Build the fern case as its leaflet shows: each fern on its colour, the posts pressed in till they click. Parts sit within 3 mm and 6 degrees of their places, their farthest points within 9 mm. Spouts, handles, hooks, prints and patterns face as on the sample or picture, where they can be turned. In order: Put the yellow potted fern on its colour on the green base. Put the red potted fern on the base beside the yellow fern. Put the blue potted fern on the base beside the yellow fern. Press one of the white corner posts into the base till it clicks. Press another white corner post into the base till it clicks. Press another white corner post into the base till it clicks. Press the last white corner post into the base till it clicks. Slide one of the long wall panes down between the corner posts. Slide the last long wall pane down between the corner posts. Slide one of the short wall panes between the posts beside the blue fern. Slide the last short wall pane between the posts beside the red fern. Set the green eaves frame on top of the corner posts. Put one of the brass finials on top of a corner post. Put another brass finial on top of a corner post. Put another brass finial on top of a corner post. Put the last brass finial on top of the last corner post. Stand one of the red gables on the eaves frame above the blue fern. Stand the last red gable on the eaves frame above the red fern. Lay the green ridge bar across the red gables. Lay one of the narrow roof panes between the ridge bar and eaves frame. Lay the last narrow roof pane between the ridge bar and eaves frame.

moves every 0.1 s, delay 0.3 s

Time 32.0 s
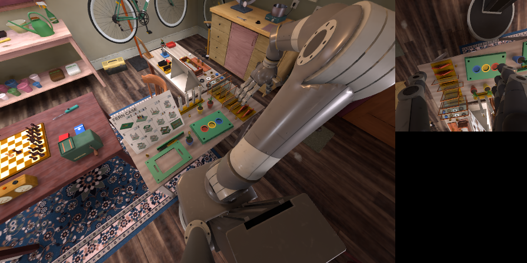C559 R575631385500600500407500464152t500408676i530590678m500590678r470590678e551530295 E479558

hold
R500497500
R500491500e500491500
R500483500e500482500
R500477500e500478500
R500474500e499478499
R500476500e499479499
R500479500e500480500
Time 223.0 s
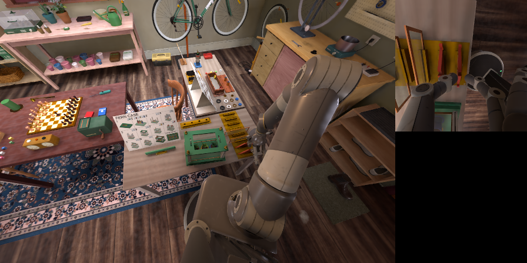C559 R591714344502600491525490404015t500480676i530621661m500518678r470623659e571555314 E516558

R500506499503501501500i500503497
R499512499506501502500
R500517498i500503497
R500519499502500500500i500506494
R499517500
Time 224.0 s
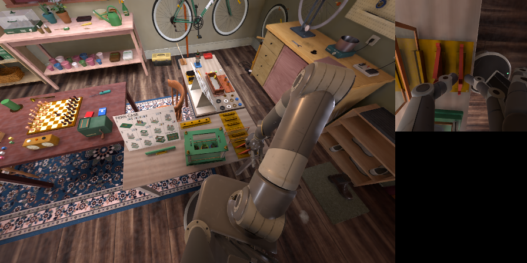C559 R590725343501600497524496403011t500482676i530619662m500516678r470622659e576561318 E516558

Rt500507497i500503497m500486494r500501499
Rt500516492i500497503m500475487r500498502
Rt500522489i500492506m500468482r500494505
R500500500500500499500i500492506r500492506
Ri500492506r500492506
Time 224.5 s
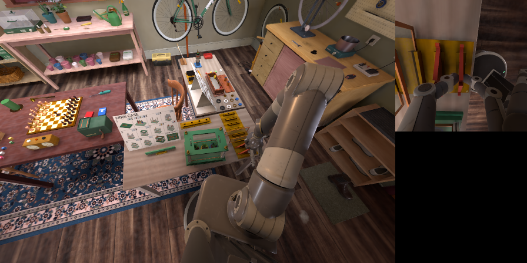C559 R590725344502600491524491403004t500484676i530623659m500511677r470621661e573563320 E516558

Ri500492505r500494505
R501498500i500492505r500493504
R500492500i500492505r500496503
R500484500500499500500i500492505
R499476500500495500500i500492505
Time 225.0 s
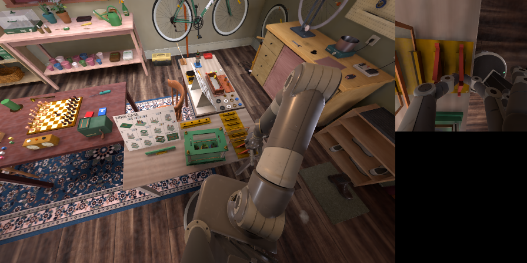C559 R590725344503600491524491403002t500485675i530610668m500511677r470611668e572563321 E516558

R498470500500490500500i500492504
R493462500499484500500
R487456501499480500500e489468471
R479455502500479500500i500497501
R473458503500478500500
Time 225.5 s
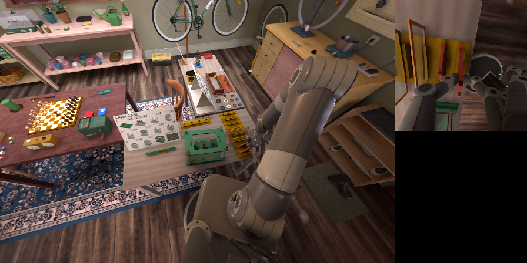C559 R589713344504600492535491407002t500485675i530598675m500511677r470607671e570555315 E516558

R466463504499478500500
R462466504499478501500
R461468504499478501500
R461469504499478500500
R460470504500478500500
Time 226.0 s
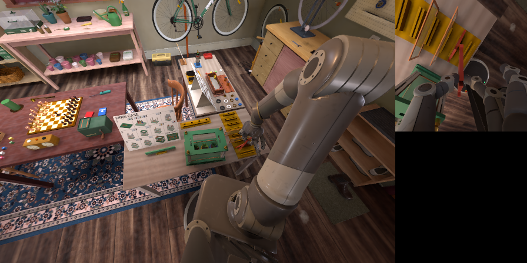C559 R575690346507600494570491429002t500485675i530595676m500511677r470607671e560539299 E516558

R459470504500478501500
R459470504499478501500
R459472504499478500500
R457483505500478500500
R458497505500478501500
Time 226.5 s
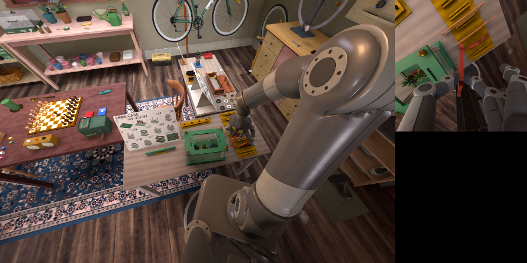C559 R553673348509600497593490464002t500485675i530594676m500511677r470607671e550530286 E516558

R471517503499479501500
R486532502500482501500e503511526
R494531501500489501500e505511524
R499520500500496500500
R500509499501499500500
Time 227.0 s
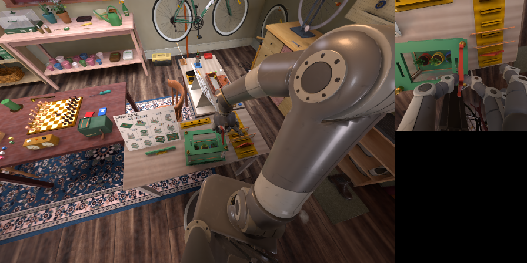C559 R533672350510600500599490505002t500485675i530594676m500511677r470607671e545529284 E516558

R500503499
hold
hold
hold
hold
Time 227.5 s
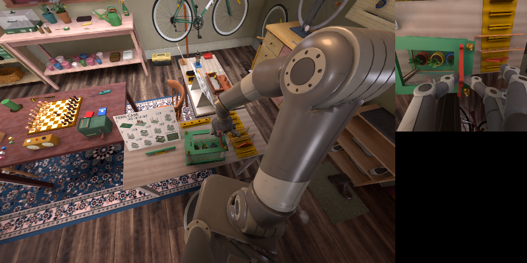C559 R532679350510600502599490512002t500485675i530594676m500511677r470607671e546533291 E516558

R501504499500500501500
R502507498
R501508498
R500507499
R500507500
R501506500
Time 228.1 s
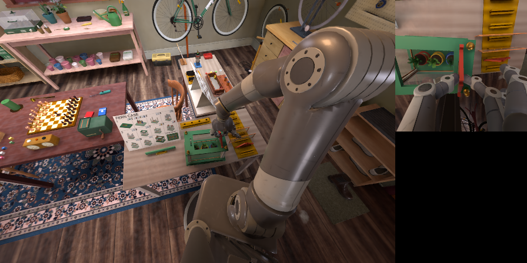C559 R533681350509600502599491512002t500485675i530594676m500511677r470607671e546533292 E516558

R501503500
R500501500
hold
hold
R500500500t500516493m500476488
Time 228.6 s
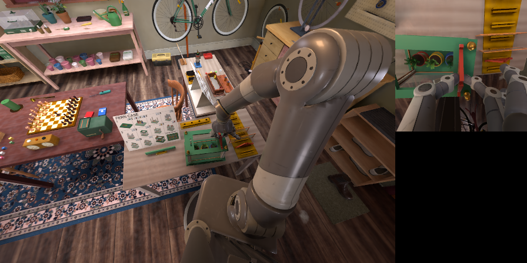C559 R533684350509600502599491512002t500486675i530594676m500511677r470607671e546535295 E516558

Rt500505498m500492497
R500501500t500499500m500501500
Rt500498500m500502500
Rt500497500m500502500
R500498500t500496500m500503500
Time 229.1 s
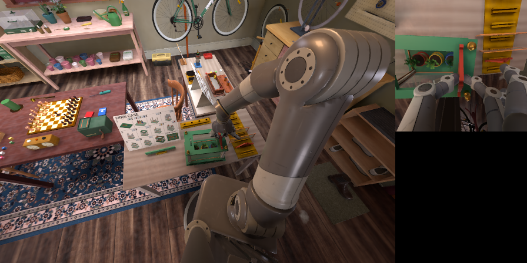C559 R533685350509600502599491512003t500485675i530594676m500511677r470607671e546535295 E516558

R500492500
R500483500t500498500i500509496m500504500r500505497
R501472499501499501500i500519490r500511492
R502463500t500499500i500520488
R507457500502499501500i500516489m500502500r500506495
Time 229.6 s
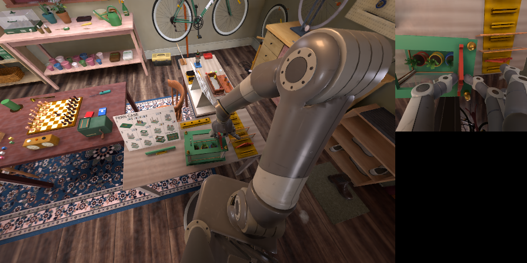C559 R533683350509600502599491512011t500481675i530594676m500515678r470607671e546534294 E516558

R514455502502498501500t500495501i500512491m500505500r500505495
R527464503502498502500t500487501i500509493m500513500r500507494
R539477505502498502500t500479500m500520500r500508494
R546495506502498502500t500474500i500502498m500525500
R547511506503498501500t500472500m500527500
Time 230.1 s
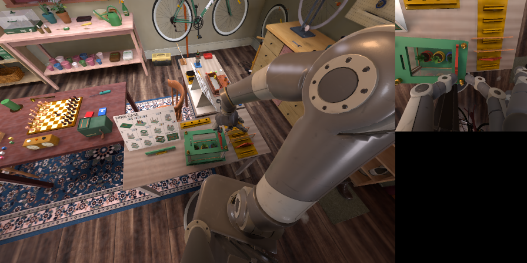C559 R536663350507600505599492514017t500479675i530619662m500520678r470617663e546526275 E516558

R544524505503499501500t500472500i500501499m500527500
R539532505503499501500t500470500i500503497m500527500
R533538504503499501500t500471500i500503497m500527500
R528542503503498501500t500470499m500526500r500502498
R525544502503498501500t500484500i500503497
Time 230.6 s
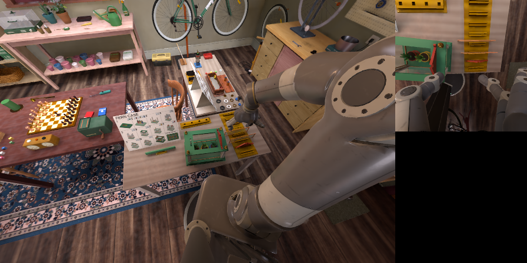C559 R559662353503599511598495517087t500445676i530622659m500555678r470623658e551526274 E516558

R523545502504499501500t500493500m500508499e533521529
R523546503504499501500t500496499e535524528
R523546503504498502500e533527527
R521546502504498502500e532530526
R519546502503499501500e533532524
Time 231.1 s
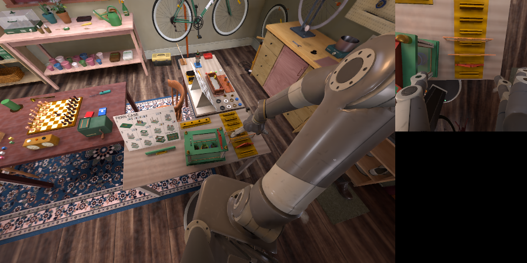C559 R575685355500599516598497520152t500411677i530622659m500590678r470623659e567535289 E516558

R515544502503499501500
R510541501503499501500
R505530500503499500500
R500519499
R499509499501500500500
